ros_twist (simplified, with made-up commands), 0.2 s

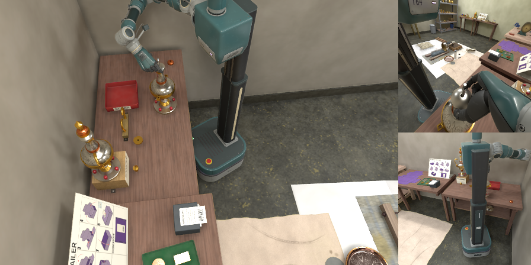R 282 -154 1045, -48 3 -88, 8 100 -1, 35, tips 16 11 125, 15 77 125, 7 45 63, -10 43 56, -22 42 50. Base. Camera 680 853 2165, -28 -44 -86, -84 54 0

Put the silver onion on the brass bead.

twist: {linear: {x: 0.002, y: -0.003, z: -0.002}, angular: {x: 0.00, y: 0.00, z: 0.00}}
gripper: {position: 0.020}
thumb: {thumb_x: -0.002, thumb_y: -0.045, thumb_z: 0.010}
index: {index_x: -0.003, index_y: 0.039, index_z: 0.010}
middle: {middle_x: 0.000, middle_y: 0.000, middle_z: 0.000}
ring: {ring_x: 0.000, ring_y: 0.000, ring_z: 0.000}
little: {little_x: 0.000, little_y: 0.000, little_z: 0.000}
cmd_vel: {linear: {x: 0.000, y: 0.000}, angular: {z: 0.00}}
